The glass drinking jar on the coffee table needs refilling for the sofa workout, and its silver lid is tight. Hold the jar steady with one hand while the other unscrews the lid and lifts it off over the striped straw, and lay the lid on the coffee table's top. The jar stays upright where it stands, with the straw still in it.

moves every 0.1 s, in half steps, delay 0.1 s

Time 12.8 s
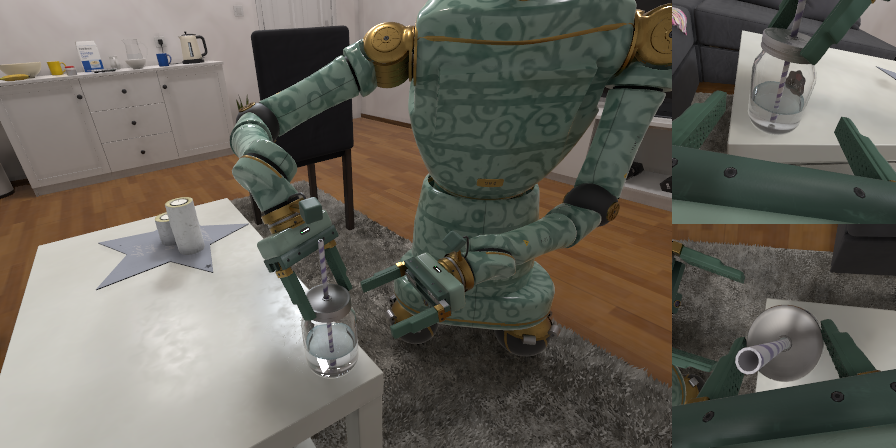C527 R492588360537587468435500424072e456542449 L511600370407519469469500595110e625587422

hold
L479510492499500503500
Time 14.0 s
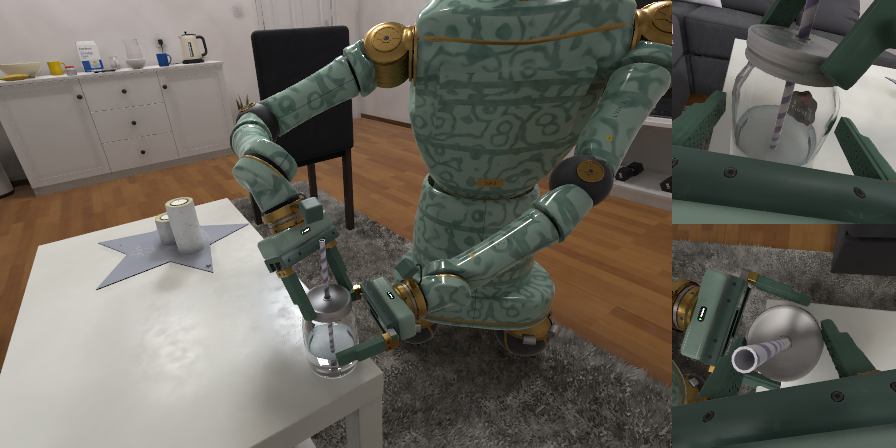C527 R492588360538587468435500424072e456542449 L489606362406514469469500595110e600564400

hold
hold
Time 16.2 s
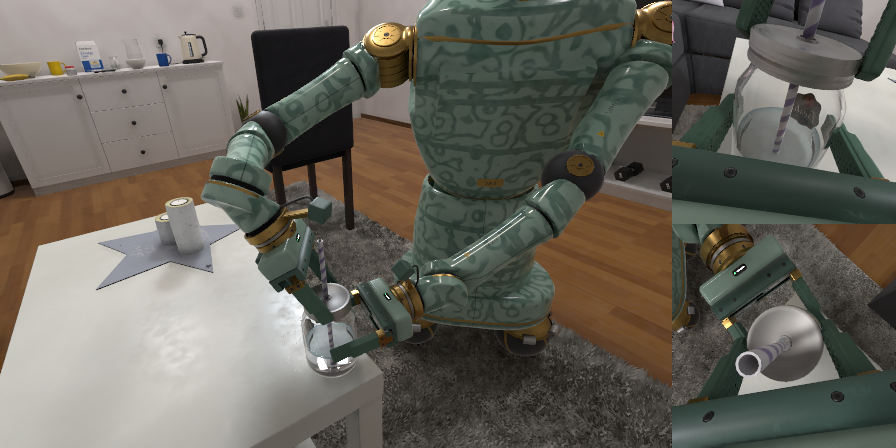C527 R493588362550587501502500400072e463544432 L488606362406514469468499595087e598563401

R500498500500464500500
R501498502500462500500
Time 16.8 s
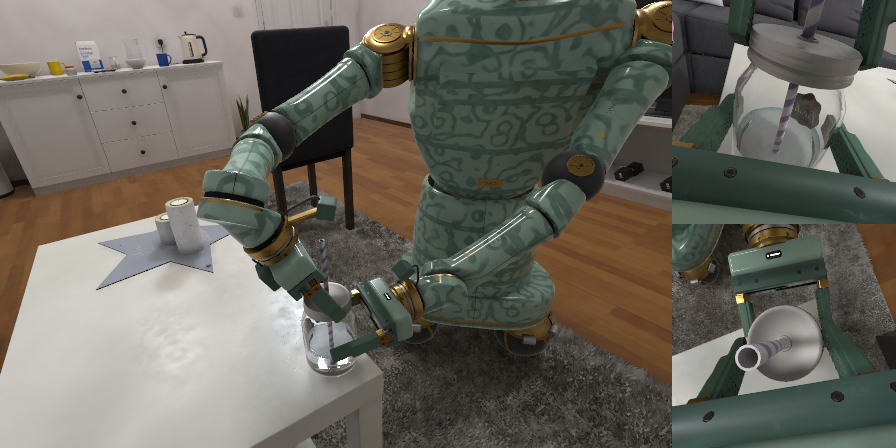C527 R492588362545586522543500410072e469543422 L488606362406514469468499595087e598563401

R498498501501462502500
R498498501501462502500
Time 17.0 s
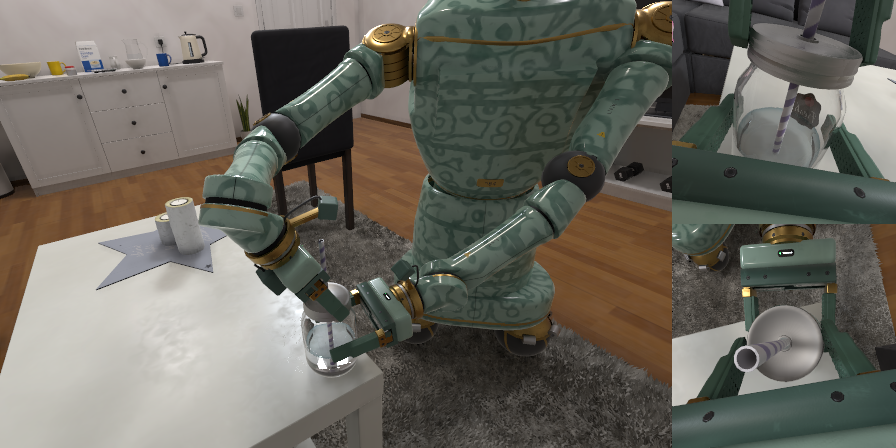C527 R492588362542586528556500417072e472542418 L488606362406514469468499595087e598563401

R498498501501462502500
R498498501501464502500
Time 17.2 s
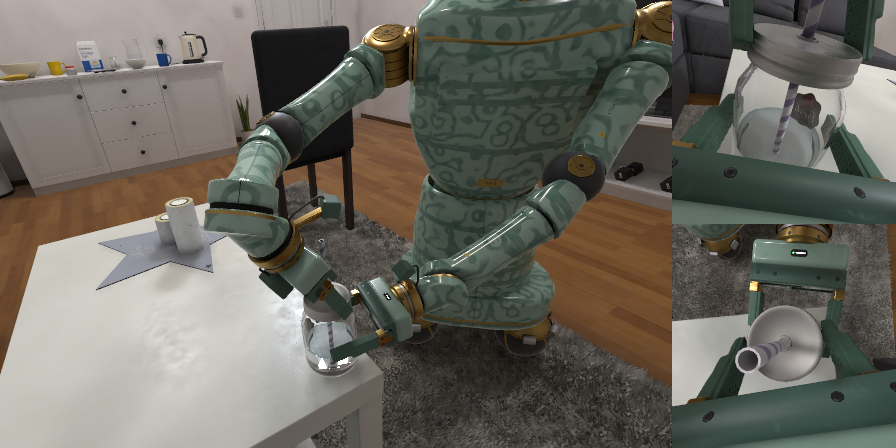C527 R492588362539586533565500424072e473542417 L488606362406514469468499595087e598563401

R498498501501464502500e509470476
R498498501501462502500e507464477
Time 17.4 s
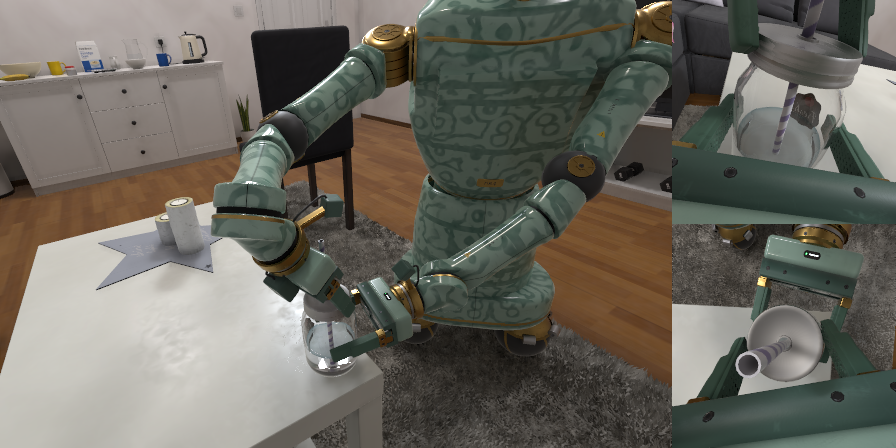C527 R492588362532586539577500436072e475540413 L488606362406514469468498595087e598563401

R496498501501462502500e507462477
R496498501501462502500
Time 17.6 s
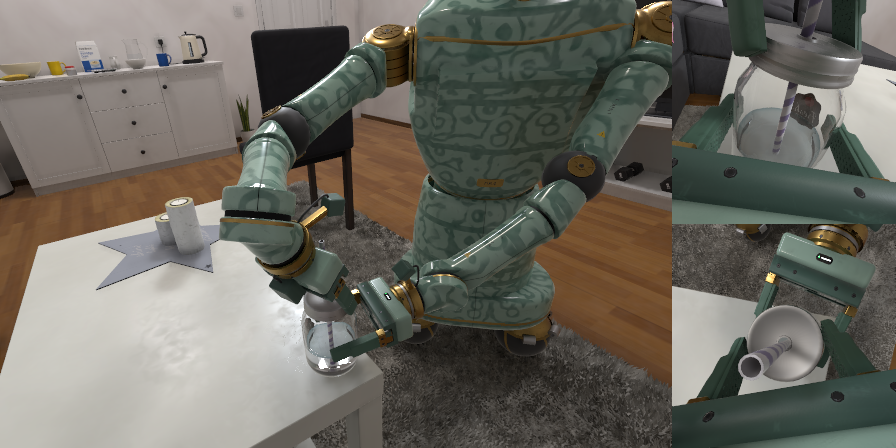C527 R492588363526586543586499448072e476537411 L489606362406514469468499595087e598563401

R496498499501462502500e509470481
R497498499501462502500e507466481
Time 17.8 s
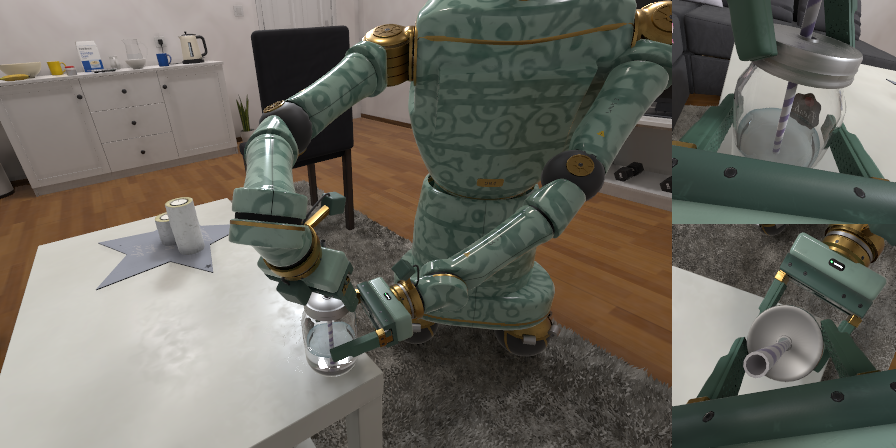C527 R492588363522586545591499458072e477537410 L488605362406514469469499595087e598563401

R496498499501464502500e505468484
R496498499501464502500e506472486
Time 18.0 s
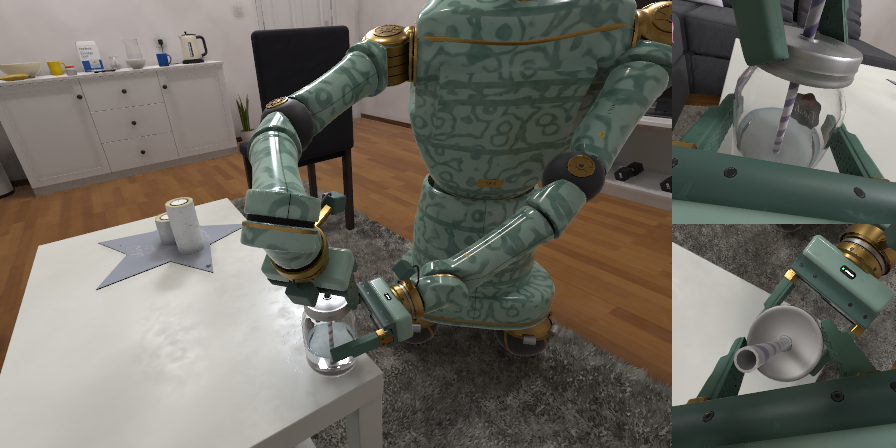C527 R492588363515586548596499472072e478535408 L488606362406514469468499595087e598563401

R496498499501462502500
R496498499499462504500e503474491
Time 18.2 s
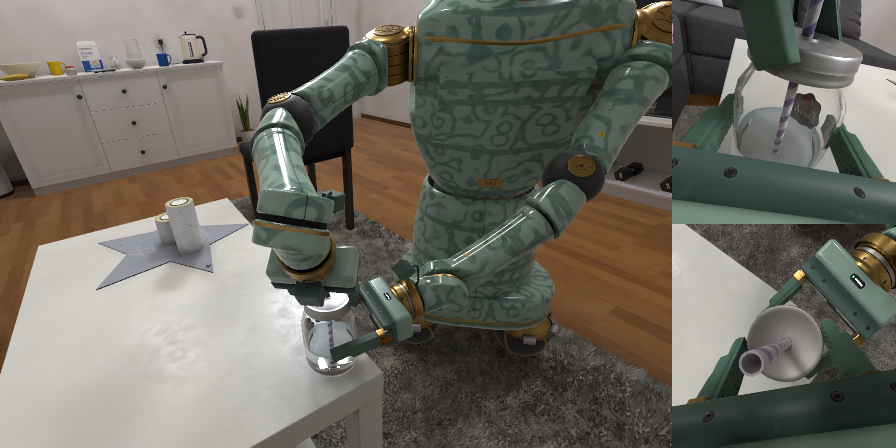C527 R492588363509586550599499485072e479533407 L488606362406514469468499595087e598563401

R496498499499462504500
R496498499501462502500e502478493
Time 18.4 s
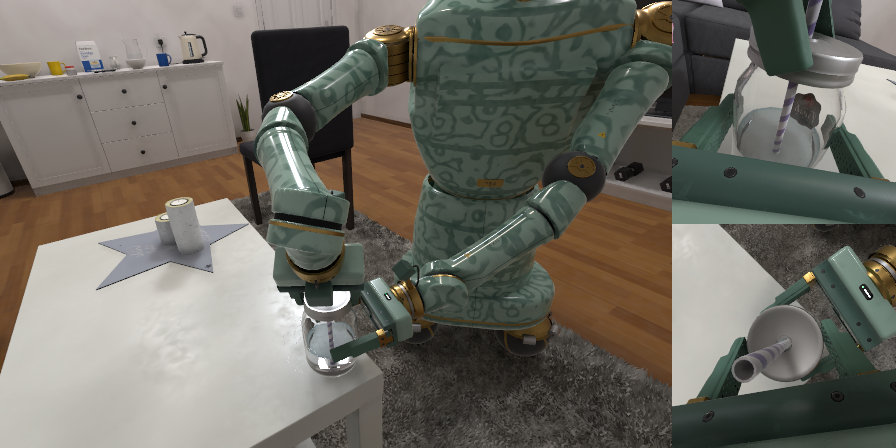C527 R492588363501587550600499500072e479532406 L488606362406514469469499595087e598563401

R496500499501462502500e499474492
R495498497499462504500
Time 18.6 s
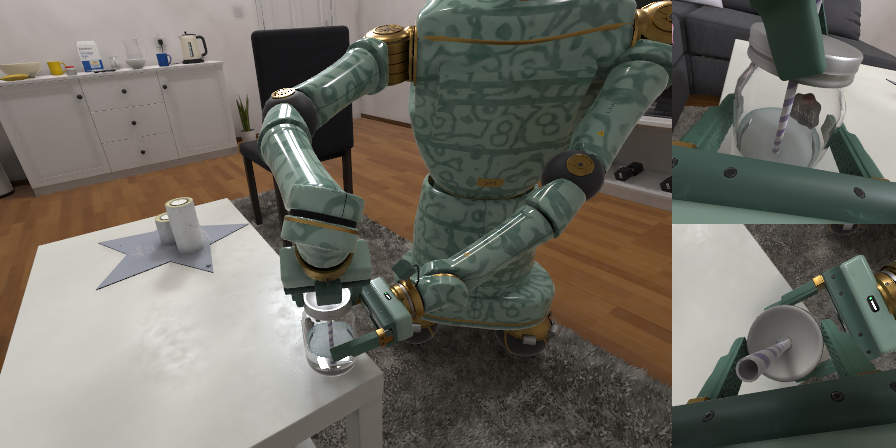C527 R491588363494587550599498514072e480531406 L488606362406514469469499595087e598563401

R496496499499462504500
R496498499499462504500e497478497
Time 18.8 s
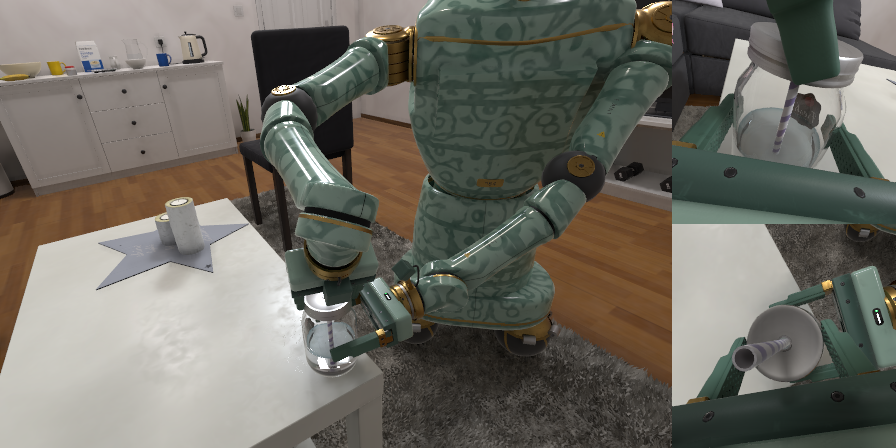C527 R491588363485587547595499532072e480530406 L488605362406514469469499595087e598563401

R497498497501462502500
R495498497501464502500
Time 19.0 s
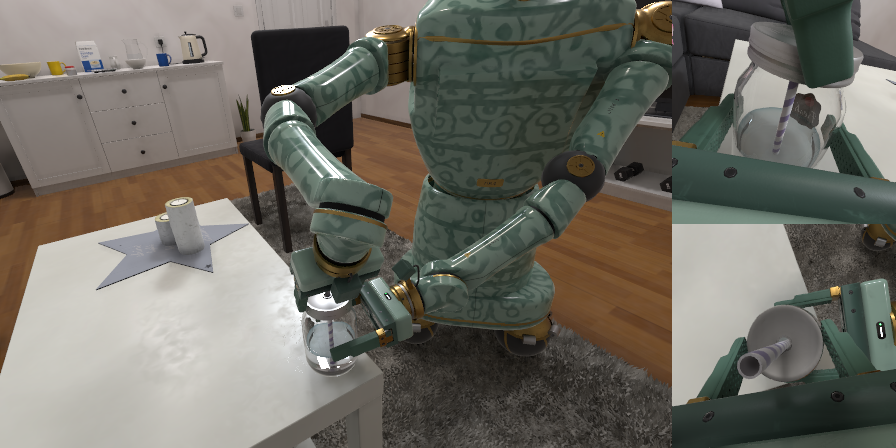C527 R491588363480587545591499542072e479530406 L488606362406513469469499595087e598563401

R497498497499462503500
R497498499499462504500e490480503
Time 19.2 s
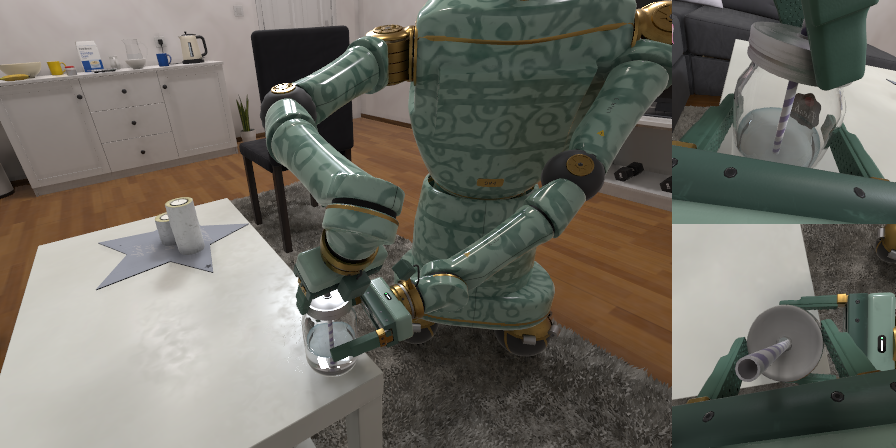C527 R491588363473587541582499558072e479530406 L488606362406514469469499595087e598563401

R497498499499462504500
R497498497499462503500
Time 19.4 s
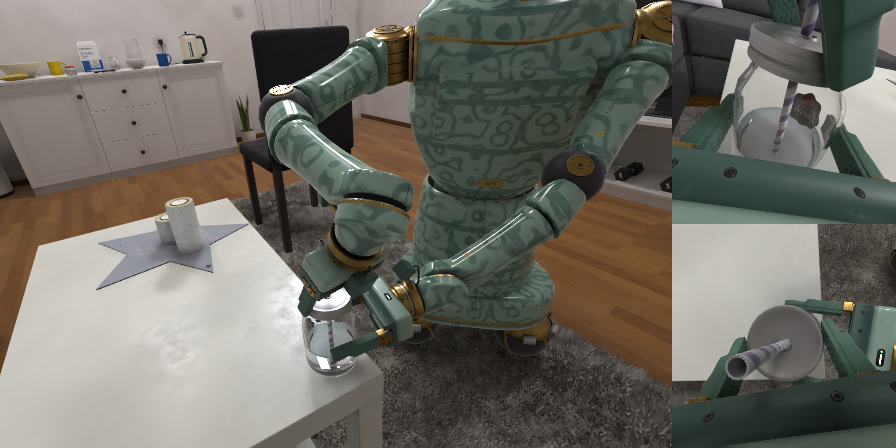C527 R491588363468587538575499566072e478530407 L489606362406513469469499595087e598563401

R497498497499464503500
R497498497499464503500
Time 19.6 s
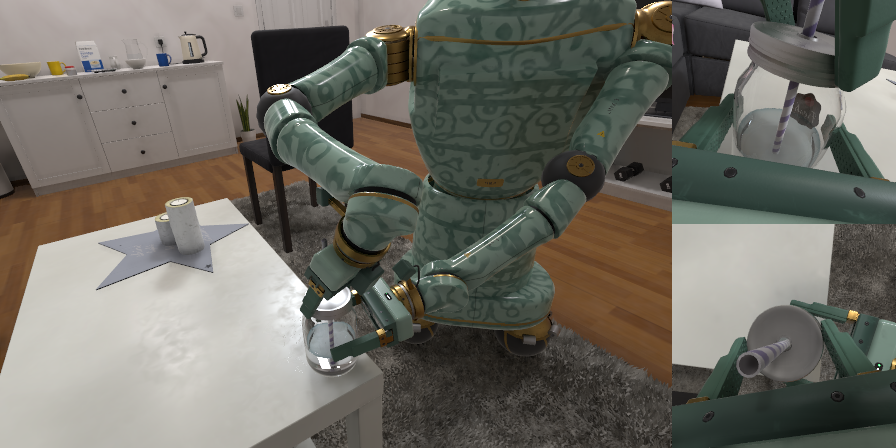C527 R491588363463587532564499576072e477530408 L489606362406513469469499595087e598563401

R497498497499462503500
R497498499499462503500
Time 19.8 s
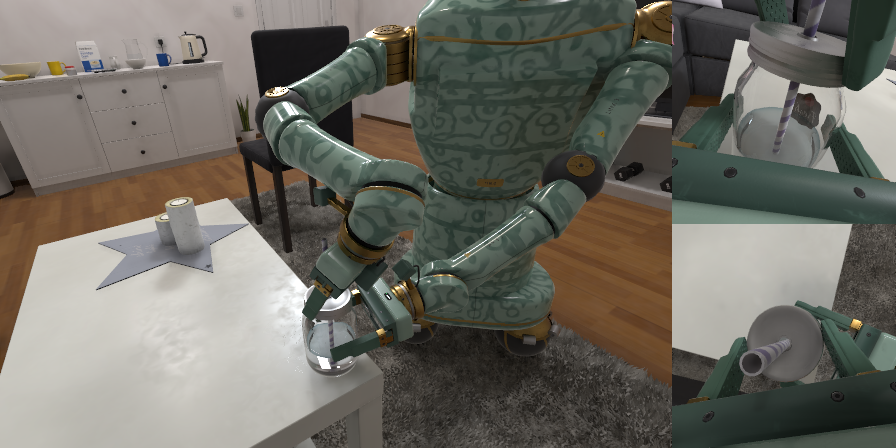C527 R490588362458587525550499587072e476532410 L489606362406514469469500595087e598563401

R499498498499462503500
R499498496499462503500
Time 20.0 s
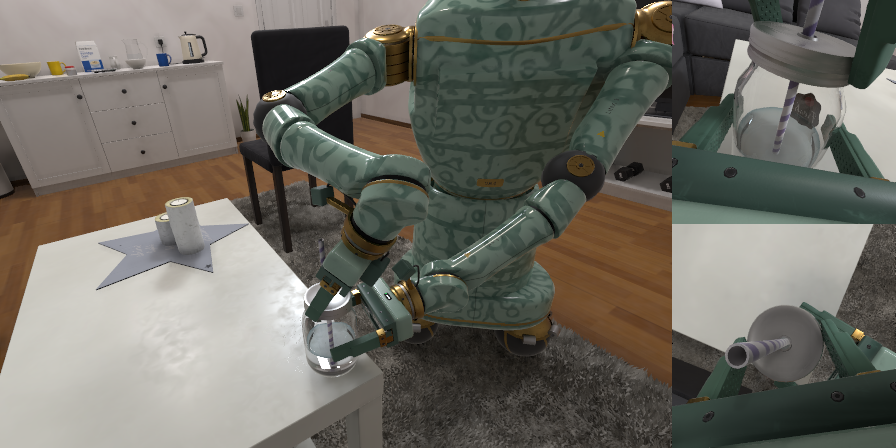C527 R490587362454587519537499593072e474534412 L488606362406513469469500595087e598563401

R499498496499462503500
R499498498499462503500
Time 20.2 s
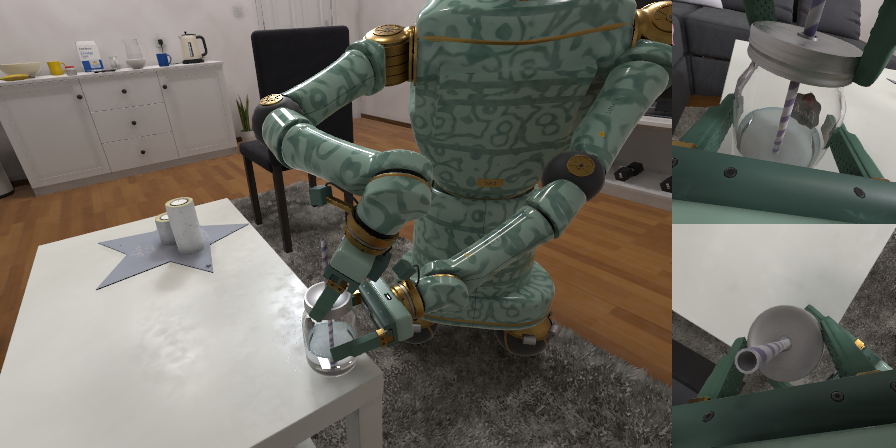C527 R490588362452587512523499597072e473536414 L489606362406514469469500595087e598563401

R501498497499462503500
R501498497499462503500
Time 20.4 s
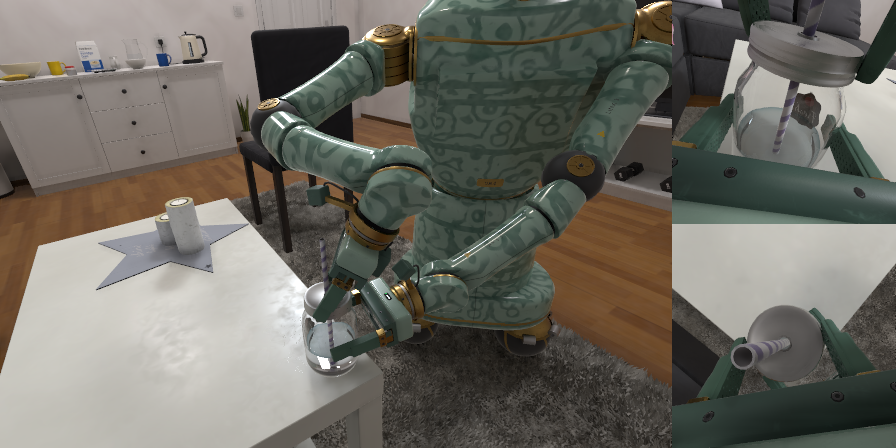C527 R490587362451587505509500600072e472538416 L489606362406513469469500595087e598563401

R499498498500464500500 L493504498
R500502500500464500500
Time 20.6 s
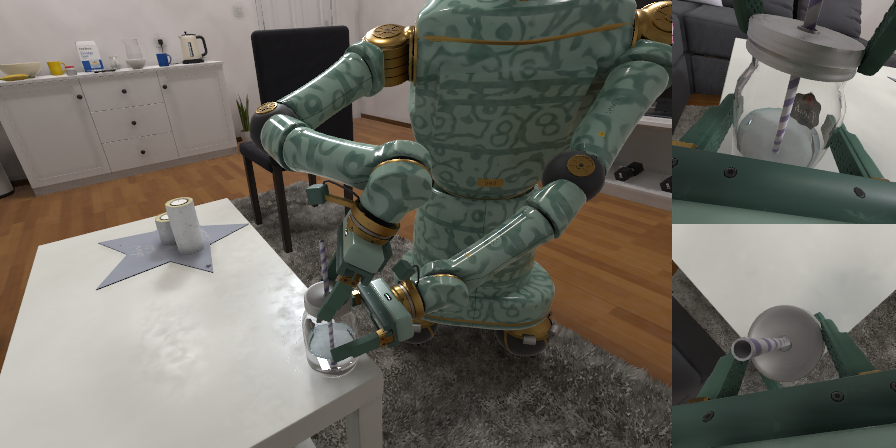C527 R490587361450586497494500600072e470539419 L489606362406514469469500595087e598563401

R502504499500464500500e488516527
R502502499500468500500 Le502502499
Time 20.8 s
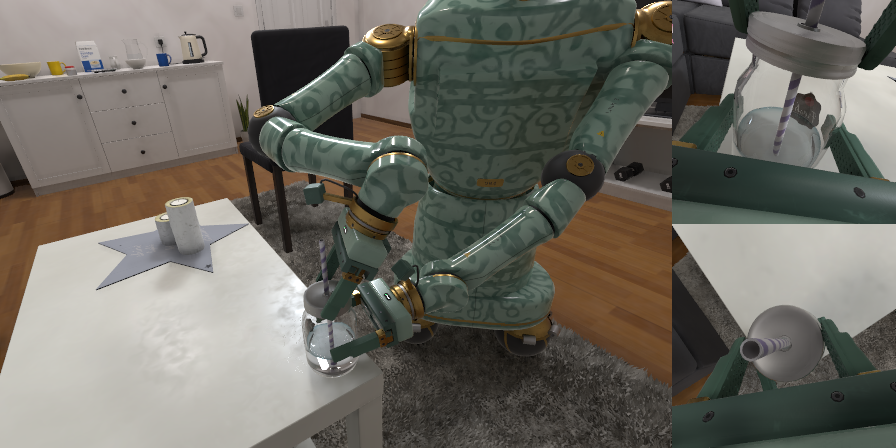C527 R490587361450586492483500599072e469540420 L488606362406514469469500595087e598563401

R502498499499476498500
R502492499
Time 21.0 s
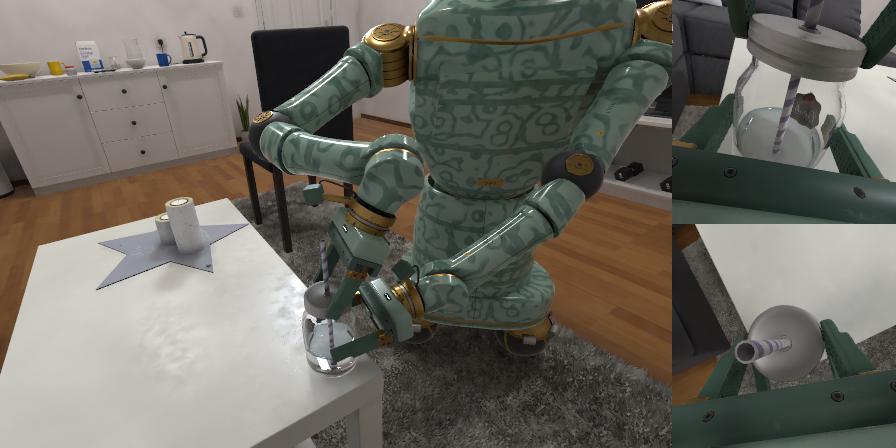C527 R490587361452586485469500595072e468543424 L488606362406514469469500595087e598563401

R500488500500498500500
hold
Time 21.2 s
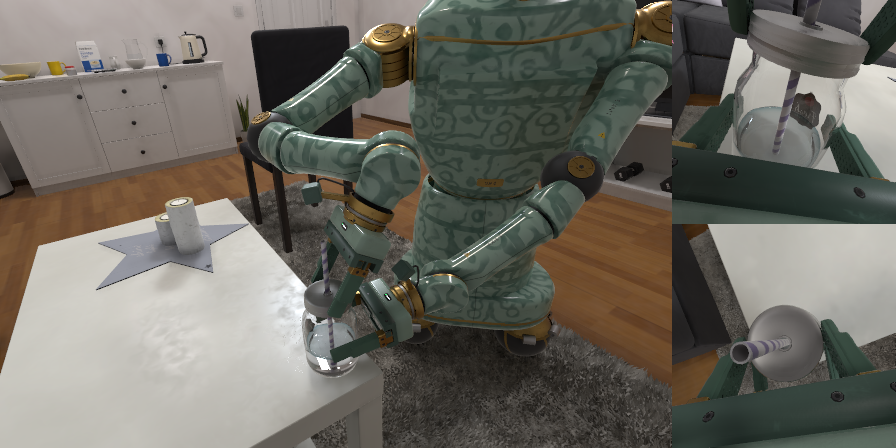C527 R490586361453587483466500594072e468543424 L489606362406514469469500595087e598563401

hold
hold
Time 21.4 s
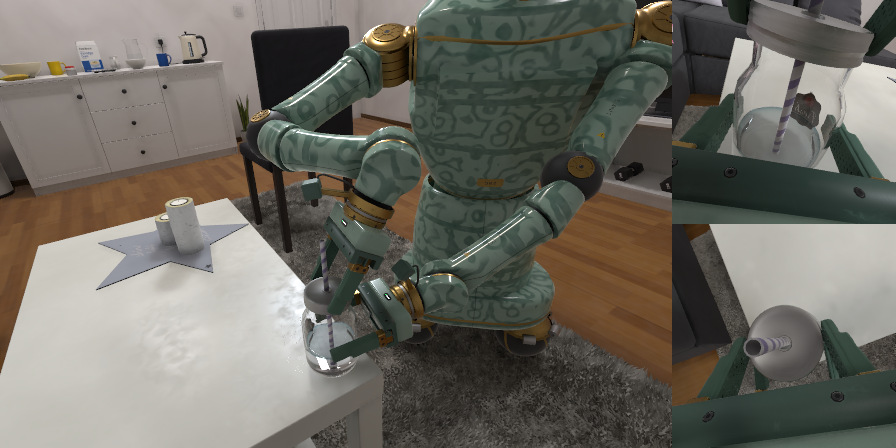C527 R490585361453587483466500594072e467542424 L488606362406515469469500595087e598563401

R500486500
R500468500
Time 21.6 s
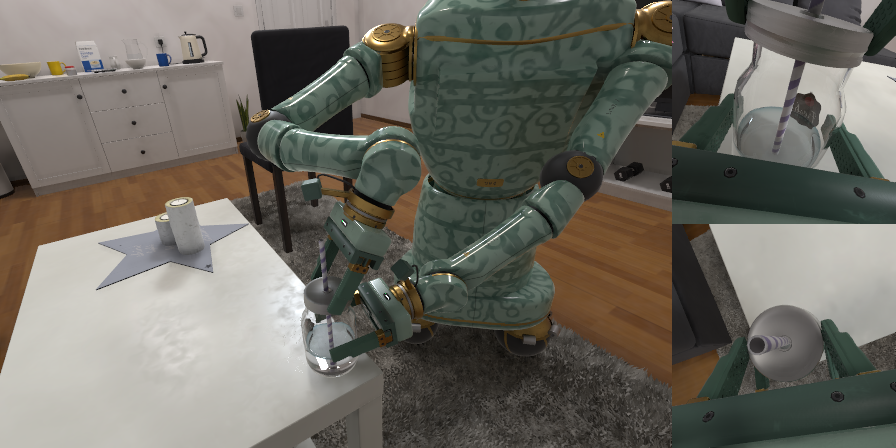C527 R490585361453587483466500594072e468542424 L488606362406515469469500595087e598563401

R501452502
R498440501
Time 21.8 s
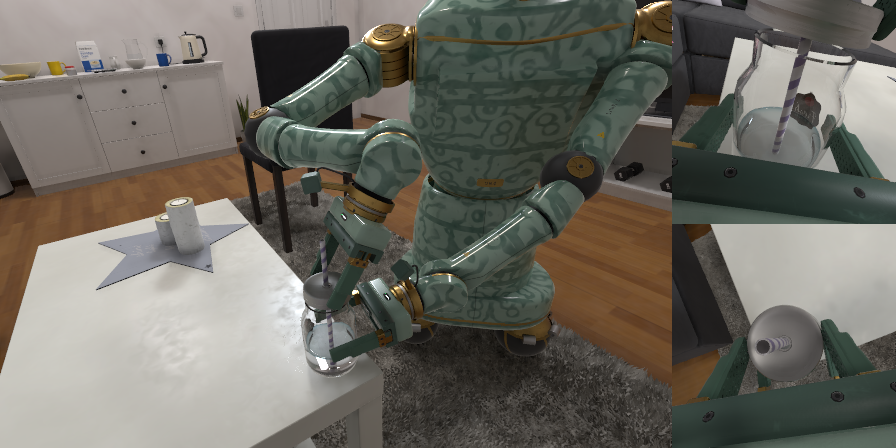C527 R490581361453586483466500594072e467540423 L488606362406514469469500595087e598563401

R498434501
R500432500e489424485
